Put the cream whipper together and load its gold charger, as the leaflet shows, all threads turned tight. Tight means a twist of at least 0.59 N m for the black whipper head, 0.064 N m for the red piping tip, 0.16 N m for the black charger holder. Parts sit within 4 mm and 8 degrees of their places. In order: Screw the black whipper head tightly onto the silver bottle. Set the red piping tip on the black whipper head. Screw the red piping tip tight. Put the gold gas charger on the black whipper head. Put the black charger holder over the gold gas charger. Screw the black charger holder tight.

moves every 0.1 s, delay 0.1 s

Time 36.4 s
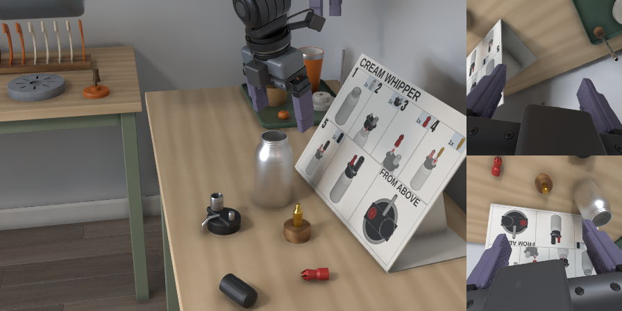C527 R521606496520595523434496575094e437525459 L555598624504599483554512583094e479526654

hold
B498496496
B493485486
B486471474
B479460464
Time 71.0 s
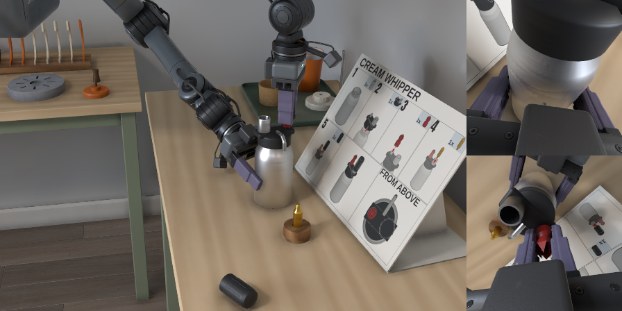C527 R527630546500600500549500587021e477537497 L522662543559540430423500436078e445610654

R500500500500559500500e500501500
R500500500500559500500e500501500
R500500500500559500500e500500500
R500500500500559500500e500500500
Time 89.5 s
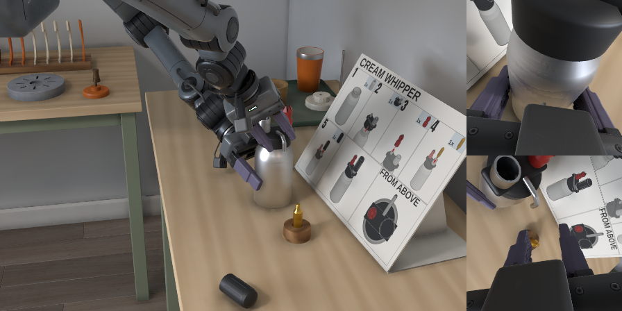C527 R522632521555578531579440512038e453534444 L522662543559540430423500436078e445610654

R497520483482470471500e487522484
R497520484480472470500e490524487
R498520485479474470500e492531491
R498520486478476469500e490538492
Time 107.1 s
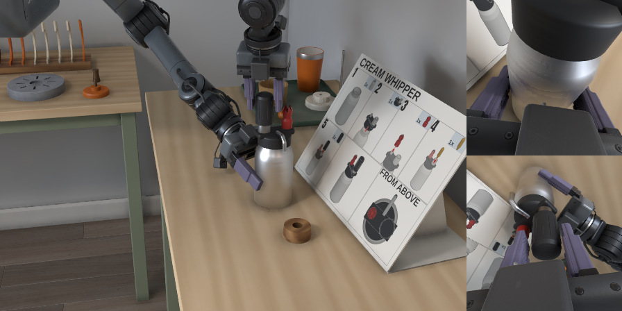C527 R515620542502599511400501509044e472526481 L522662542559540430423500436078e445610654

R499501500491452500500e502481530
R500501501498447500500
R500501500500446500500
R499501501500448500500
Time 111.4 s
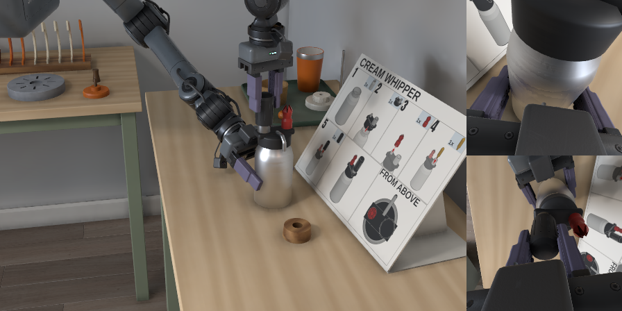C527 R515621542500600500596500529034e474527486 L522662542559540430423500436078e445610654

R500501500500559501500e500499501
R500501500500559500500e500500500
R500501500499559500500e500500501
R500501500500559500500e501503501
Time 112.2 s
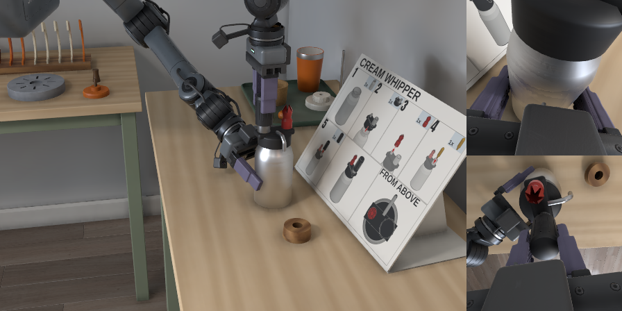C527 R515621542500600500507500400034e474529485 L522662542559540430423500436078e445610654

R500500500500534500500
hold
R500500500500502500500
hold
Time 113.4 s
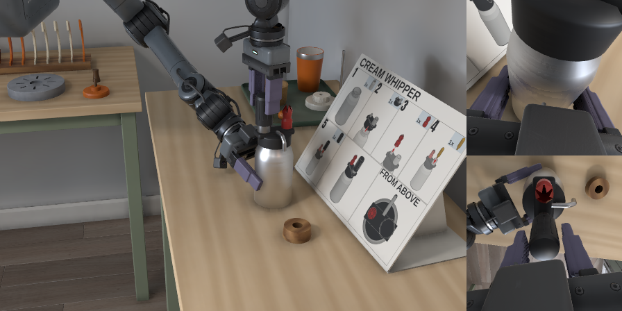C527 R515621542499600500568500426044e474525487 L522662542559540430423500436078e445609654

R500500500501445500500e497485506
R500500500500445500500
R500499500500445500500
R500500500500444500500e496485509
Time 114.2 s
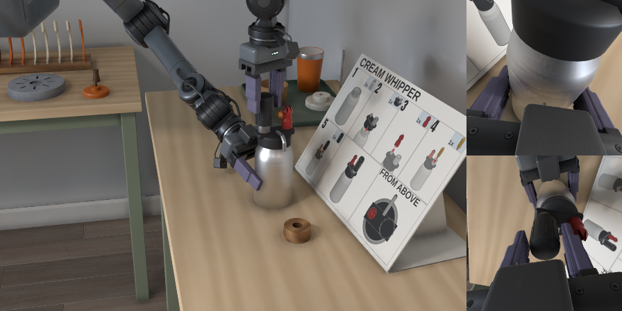C527 R515621542499600500565500576044e472516492 L522662542559540430423500436078e445610654

R501500500500445500500e500501499
R501500500500445500500e500500500
R500499500500445500500e500500500
R500500500501445500500e500500500
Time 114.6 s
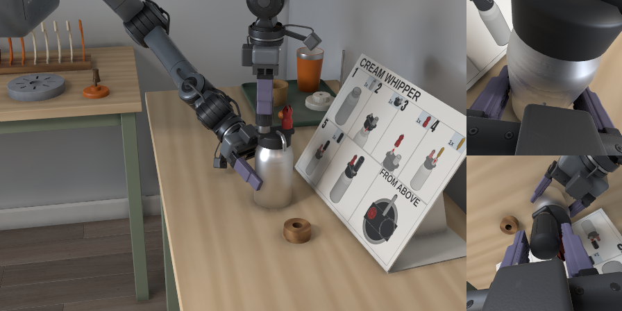C527 R515621542499600500487500599044e472516492 L522662542559540430423500436078e445609654

R500500500501445500500e500500499
R500500500500445500500e500500500
R500500500500445500500e500500501
R500500500500445500500e500501499
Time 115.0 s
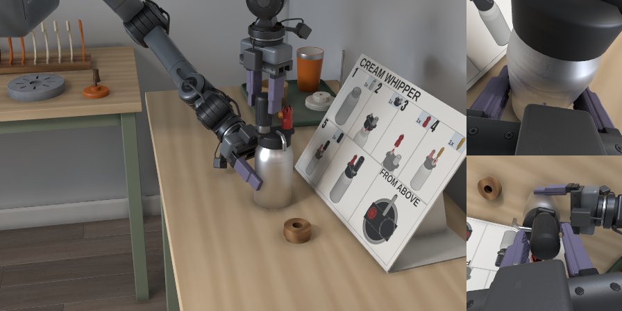C527 R515621542499600500417500556044e472516492 L522662542559540430423500436078e445610654

R500499500500445500500
R500500500500444500500e499498501
R500500500501444500500e501503497
R500500500501445501500
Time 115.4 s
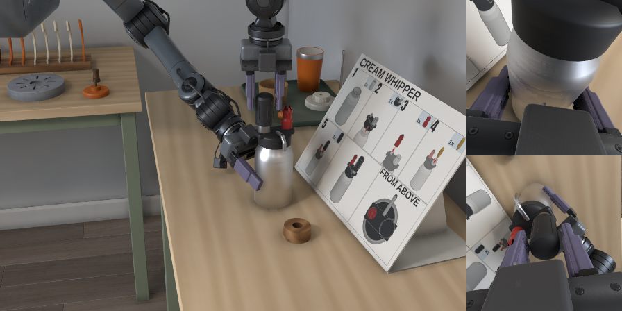C527 R515621542500600500403500475044e472516491 L522662542559540430423500436078e445610654

R501499500500445500500
R500500500500446500500
R500500500500455500500
R500500500500464500500
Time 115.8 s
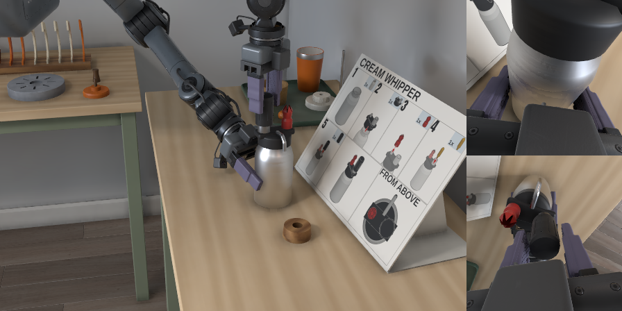C527 R515621542500600500448500414044e470511495 L522662542559540430423500436078e445609654

R500500500500468500500e495487512
R500499500500476500484e492482518
R500499500500489500500
hold
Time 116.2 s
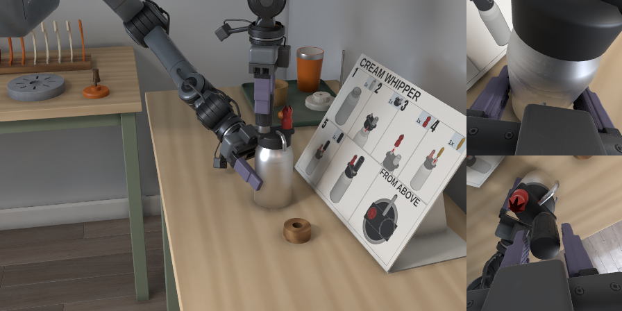C527 R515621542500600500481500402042e468505501 L522662542559540430423500436078e445610654

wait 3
R500500500500500500493
hold
hold
R500500500500524500500
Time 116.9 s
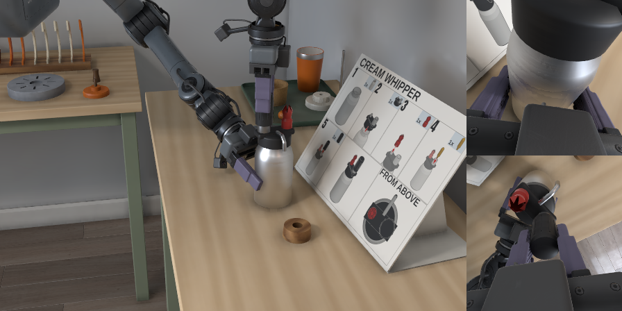C527 R515621542500600500481500402034e468505501 L522662542559540430423500436078e445610654

R500500500500547500500
R500500500500555500500e509522479
R500500500500555500500e510528476
R501500499500555500500
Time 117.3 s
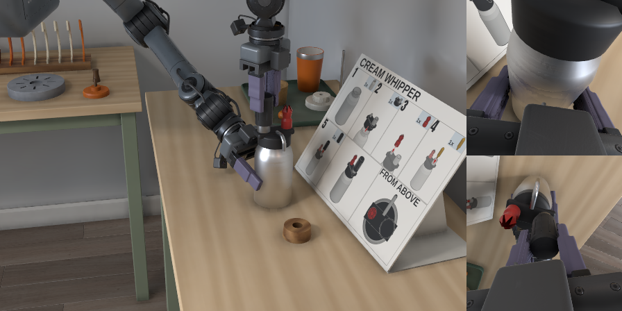C527 R515621542500600500418500443034e471514493 L522662542559540430423500436078e445609654

R501500500500555500500
R501500500500556500500
R500500500500555500500
R500500500500555500500
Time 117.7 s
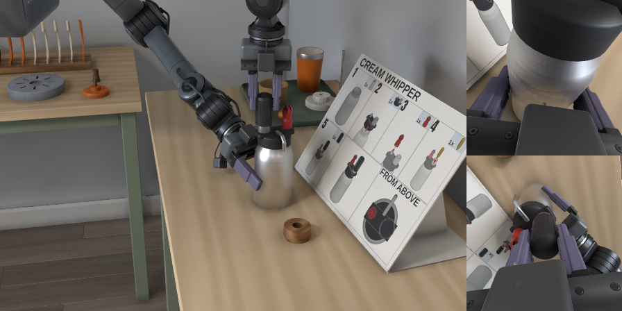C527 R515621542499600500403499524034e473521488 L522662542559540430423500436078e445609654

R500500500499555500500e502510497
R500500500500556500500
R500500500500556500500e502510497
R500500500499555500500
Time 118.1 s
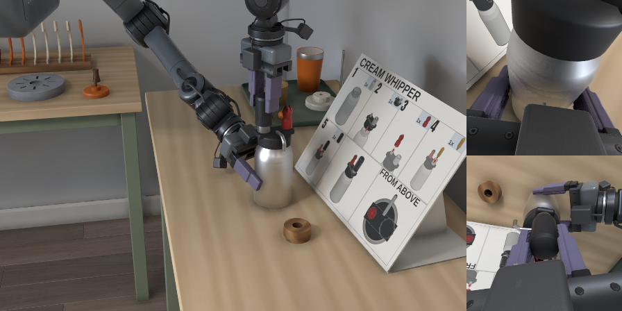C527 R515621542500600500454499589034e474526486 L522662542559540430423500436078e445609654

R500500500499555500500e501503501
R500500499500556500500e500500500
R500500500499556500500e500499501
R500500500499555500500e500498503
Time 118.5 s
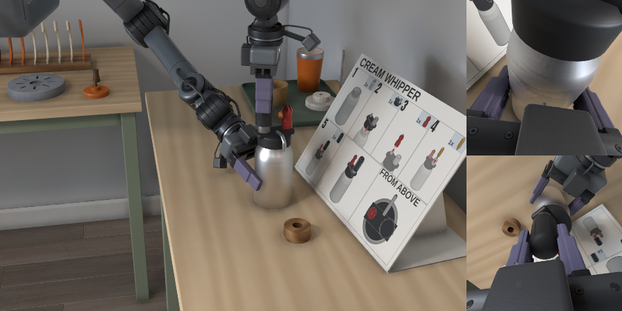C527 R515621542500600500536500593034e474527486 L522662542559540430423500436078e445609654

R500500500499555500500e500500501
R500500499499555500500e500500501
R500500499499556501500e500497502
R500500500500556501500e500499501
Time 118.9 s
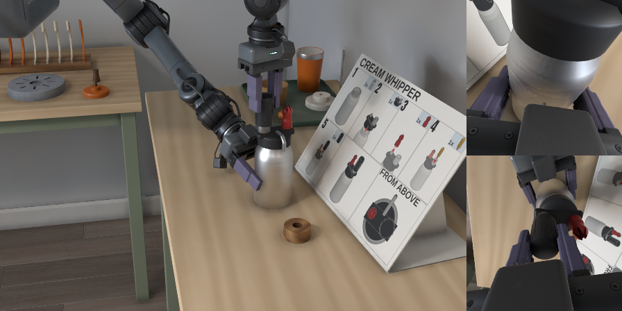C527 R515621542500600500593500536034e474527486 L522662542559540430423500436078e445609654

R500500500499556500500e500500501
R500500500499555500500e501501503
R500500500500555501500e500500500
R500500500500556501500e500501500
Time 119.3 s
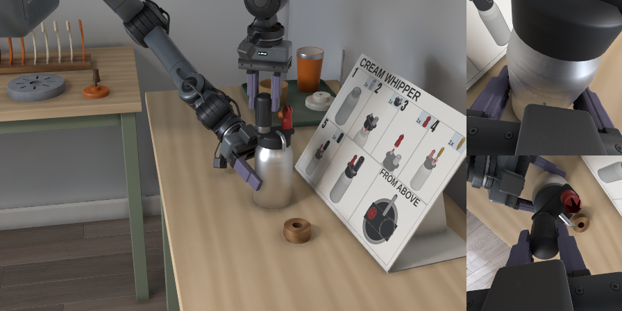C527 R515621542500600500589500454034e474527486 L522662542559540430423500436078e445609654

R500500500500556500500e500498502
R500500500500555500500
R500500500500555500500e501507497
R500500500500556500500
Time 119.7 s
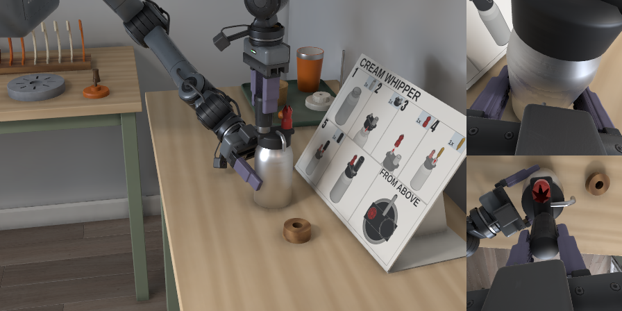C527 R515621542500600500524500403034e474528486 L522662542559540430423500436078e445609654

R500500500500552501510
R500500500500532501500
R500500500500511500500
hold
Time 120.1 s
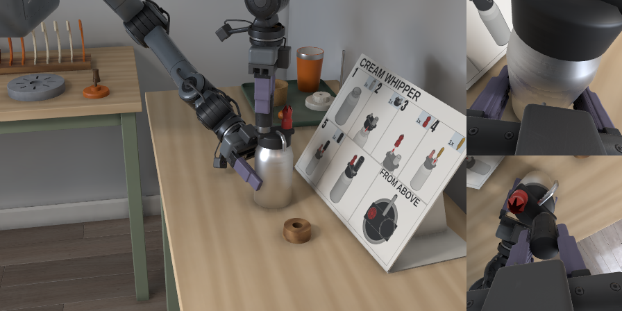C527 R515621542500600500474500403043e475532485 L522662542559540430423500436078e445609654

hold
hold
R500500500500496500500
R500500500500476500500e499493502
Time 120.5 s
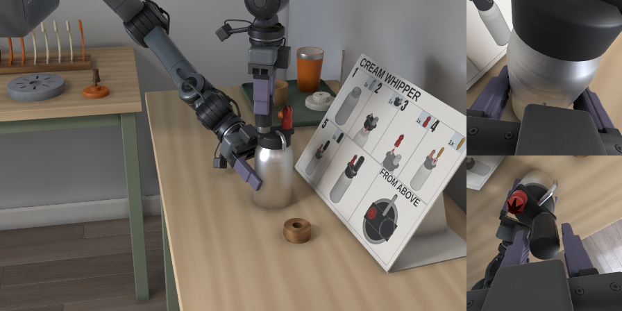C527 R515621542500600500477500403044e475532485 L522662542559540430423500436078e445609654

R500500500500455500500
R500500500500447500500e498487503
R501500500501445500500
R501499500500444500500e498486505
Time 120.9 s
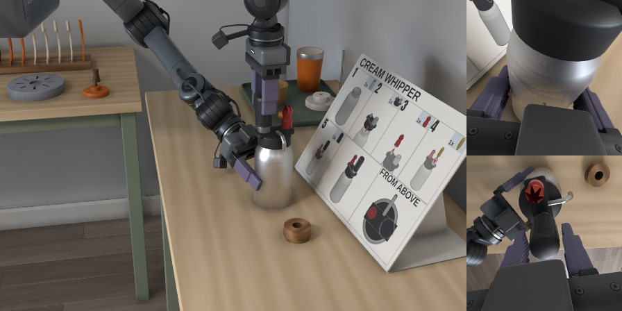C527 R515621542500600500550500413044e474527486 L522662542559540430423500436078e445610654

R500499500500444500500
R500499500500444500500e497484507
R500500500500445500500
R500500500500445500500
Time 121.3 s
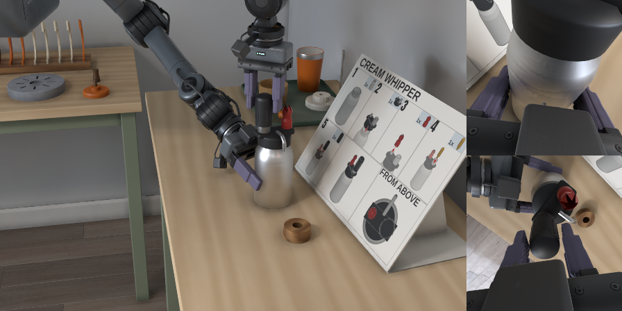C527 R515621542500600500598500480044e473520489 L522662542559540430423500436078e445610654

R500500500500444500500e497486509
R500500500500444500500
R501499500500445500500e499495504
R500499500500445500500e501503499
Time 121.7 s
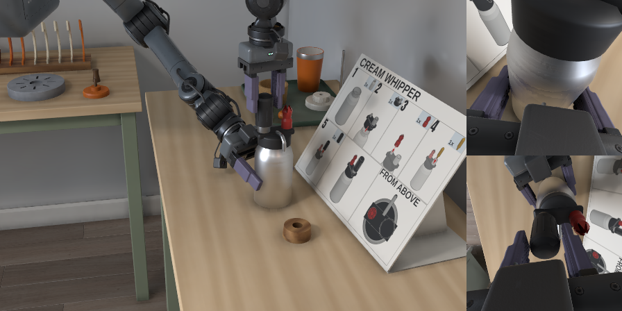C527 R515621542500600500580500561044e472516492 L522662542559540430423500436078e445609654

R500500500500445500500
R500500500501444500500e499497501
R501500500500444500500e501503498
R501500500500445500500
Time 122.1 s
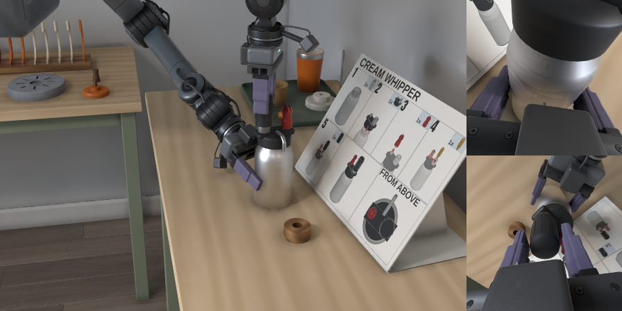C527 R515621542500600500507500600044e472516491 L522662542559540430423500436078e445609654

R500500500500444500500e500499501
R500499500500444500500e500502498
R500500500500445500500
R500500500500445500500e500499501
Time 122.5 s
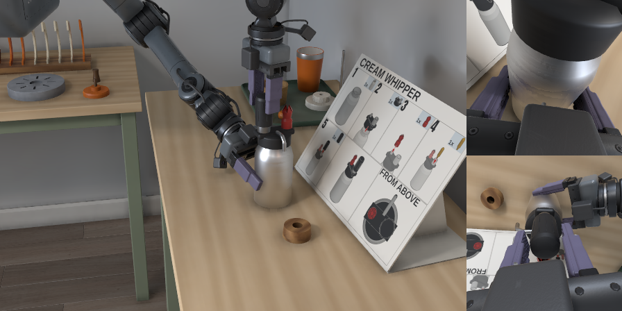C527 R515621542500600500430500571044e471515492 L522662542559540430423500436078e445610654

R500500500500444500500e501503498
R501500500501444501500e500501499
R500500500500444501500e500500500
R500499500500444500500e500500500
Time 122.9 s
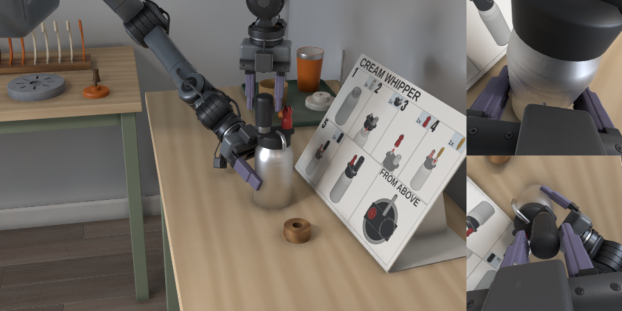C527 R515621542499600500400499494044e472516492 L522662542559540430423500436078e445610654

R500500500500444500500e499498501
R500500500500445500500
R500500500500446500500
R501499500501454500500
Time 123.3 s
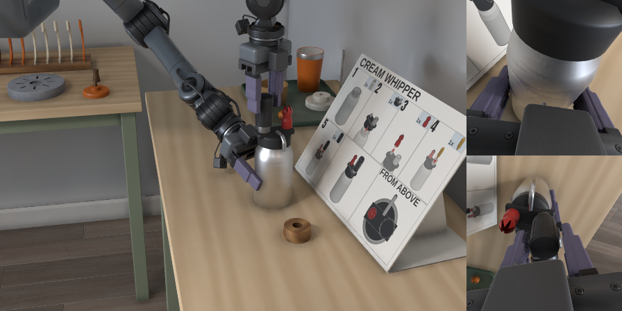C527 R515621542500600500438500422044e471513494 L522662542559540430423500436078e445610654

R500499500500464500500
R500500501500468500500e492479521
R500500500500476500484e489474529
R500499499500489500500
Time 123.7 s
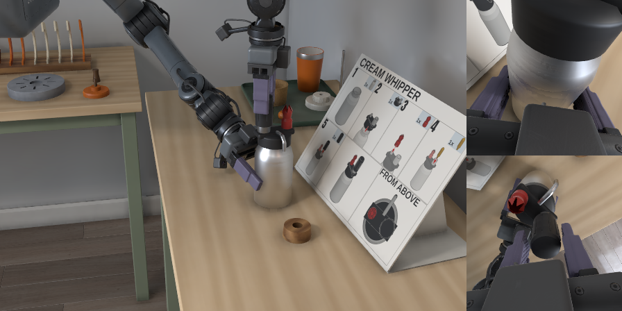C527 R515621542500600500481500402044e467505502 L522662542559540430423500436078e445610654

R500500499
hold
R500499500500500500500
R500500500
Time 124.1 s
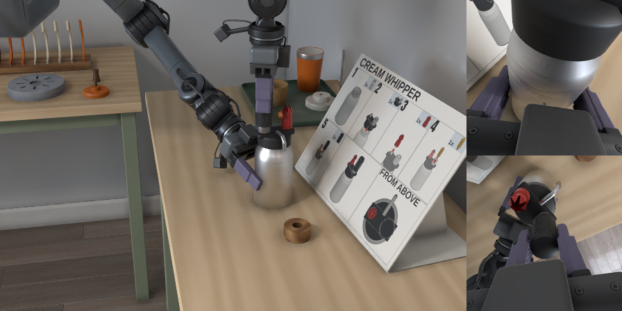C527 R515621542500600500484500401034e467504503 L522662542559540430423500436078e445610654

hold
R500500500500500500493
hold
hold
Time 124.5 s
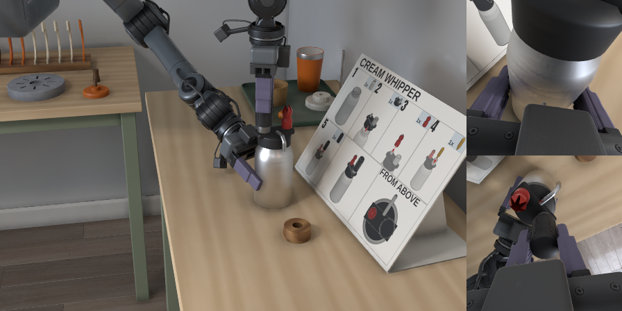C527 R515621542500600500484500401034e467504503 L522662542559540430423500436078e445610654

R500500500500524500504
R500500500500547500500e507515483
R500500500500555500500e511525474
R500500500500556500500e511530473
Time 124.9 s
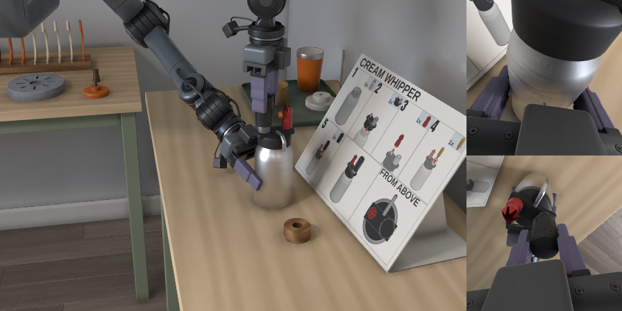C527 R515621542500600499434500425034e470510496 L522662542559540430423500436078e445610654

R500500500500556500500
R500500500500555500500
R501500500500555500500
R501500500500556500500
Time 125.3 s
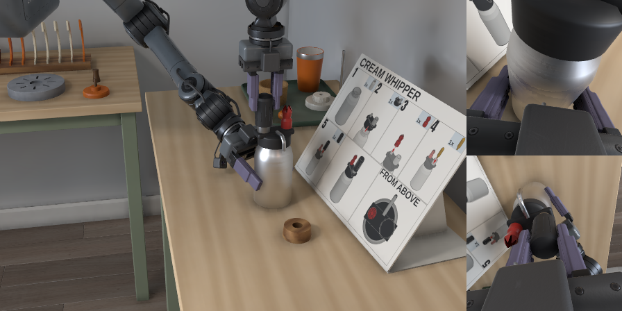C527 R515621542499600500400499500034e472519490 L522662542559540430423500436078e445610654

R500500500500556500500
R500500500500555500500
R500500500500555500500e502511495
R501500500500556500500
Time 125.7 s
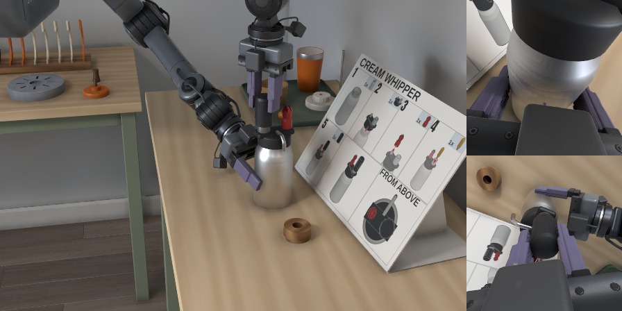C527 R515621542499600500434499575034e474525487 L522662542559540430423500436078e445609654

R501500500499556500500e501506498
R501500500499556500500e500501500
R500500500499556500500e500500500
R500500500499555499500e500500500
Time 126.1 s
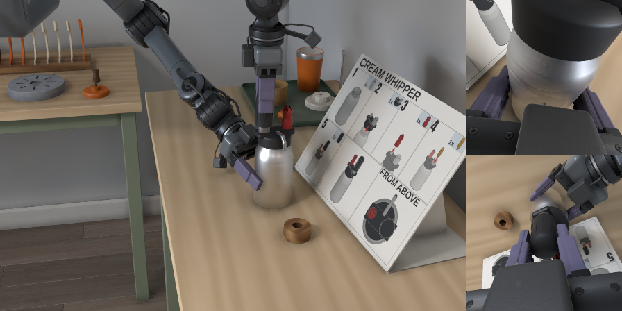C527 R515621542499600500514500599034e474527486 L522662542559540430423500436078e445609654

R500500500499555500500e500500500
R500500500499556500500e500499501
R500500500499556500500e500500501
R500500499499556500500e500497503
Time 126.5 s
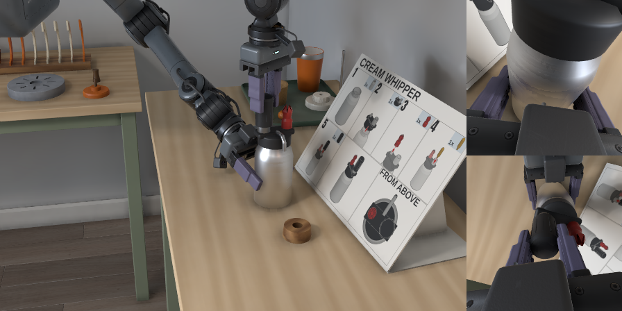C527 R515621542500600500583500556034e474527486 L522662542559540430423500436078e445610654

R500500499499556500500
R500500500500556500500e500500500
R500500500500556501500e500500501
R500500500500556501500e500499502
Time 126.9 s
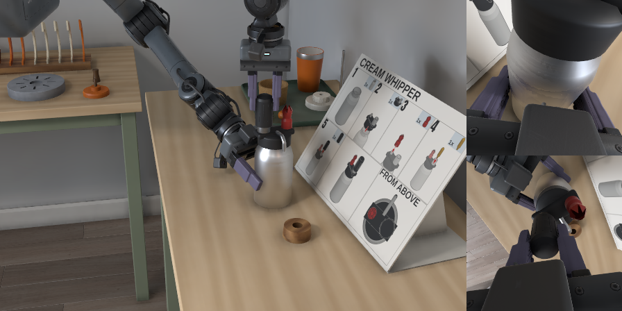C527 R515621542500600500597500474034e474527486 L522662542559540430423500436078e445609654

R500500500500555500500e500500500
R500500500500555500500e500498501
R500500500500556500500
R500500500500556500500e501509496
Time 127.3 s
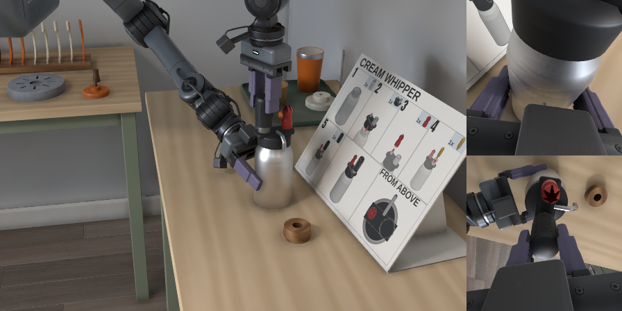C527 R515621542500600500544500410034e474528486 L522662542559540430423500436078e445609654

R500500500500556500500e500503498
R500500500500552500510
R500500500500532500500
R500500500500511500500
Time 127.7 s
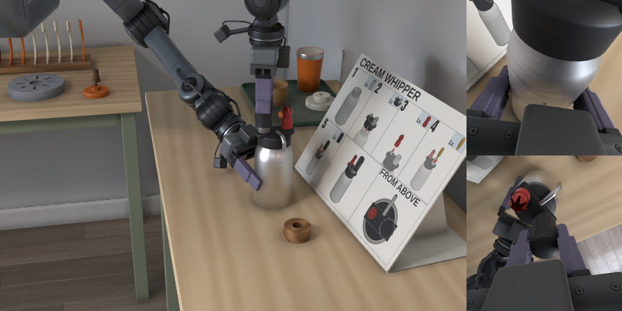C527 R515621542500600500476500403039e474530485 L522662542559540430423500436078e445610654

hold
R500500500500496500500
R500500500500476500500e499491503
R501499500500455500500
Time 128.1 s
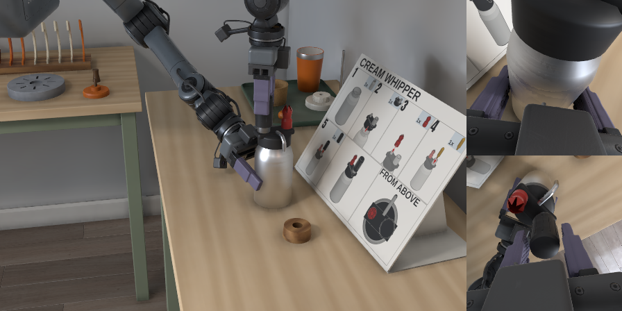C527 R515621542500600500490500400044e474529486 L522662542559540430423500436078e445610654

R501499500500446500500
R500500500500445500500e498487506
R500500500500445501500
R500499500501444500500e497485506
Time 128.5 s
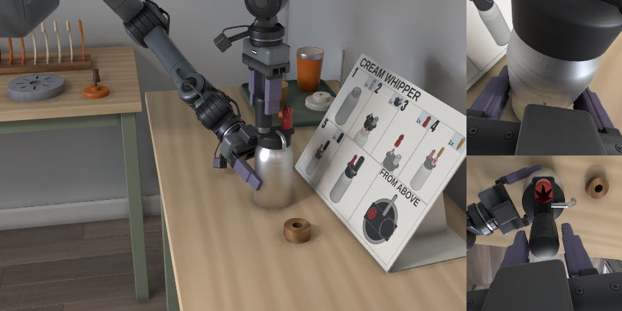C527 R515621542499600499567500426044e473523488 L522662542559540430423500436078e445610654

R500499500501444500500
R500500500500445500500
R500500501500445500500e497486510
R500499500500444500500e498491506
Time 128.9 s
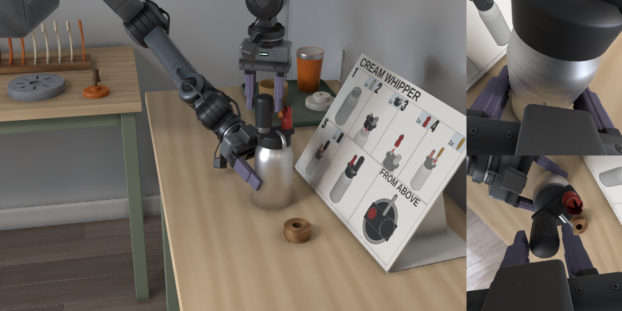C527 R515621542500600500600500501044e472517491 L522662542559540430423500436078e445610654

R500500500500444500500
R500500500501444500500e499497501
R501499500501444500500e501503498
R501500500500445500500e501503498
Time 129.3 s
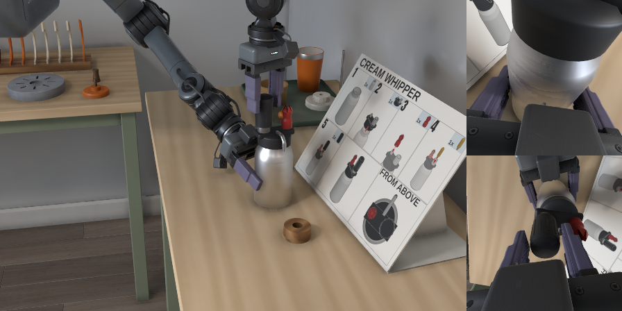C527 R515621542499600500565500576044e472516491 L522662542559540430423500436078e445610654

R500500500500445500500e500500501
R500500500500444500500e499498500
R500500500500444500500e500500500
R500500500500444500500e500500499
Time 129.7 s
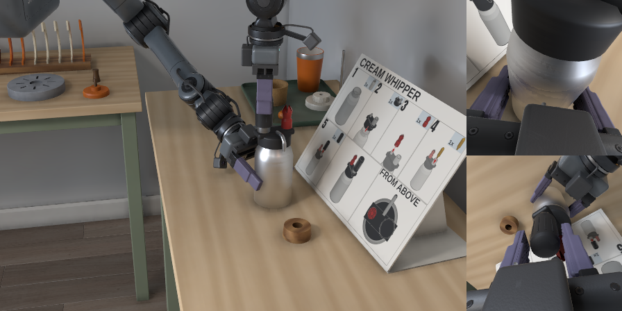C527 R515621542499600500486500599044e472516492 L522662542559540430423500436078e445610654

R500500500501445500500e500499500
R500500500501445500500e499498500
R501500500500444500500e500501500
R500500500500444500500e500500501
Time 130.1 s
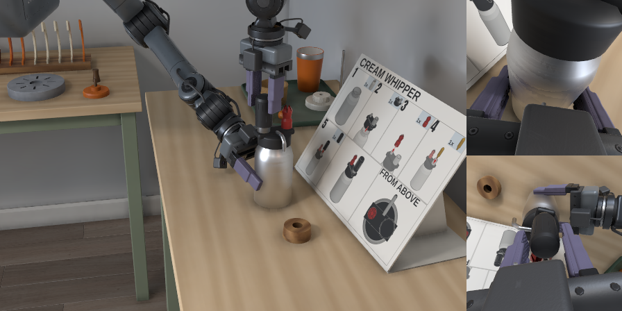C527 R515621542500600500416500555044e472516492 L522662542559540430423500436078e445610654

R500499500500445500500e500499501
R500499500500444500500e500501499
R501500500500444500500e500501498
R500500499500445500500e500499500
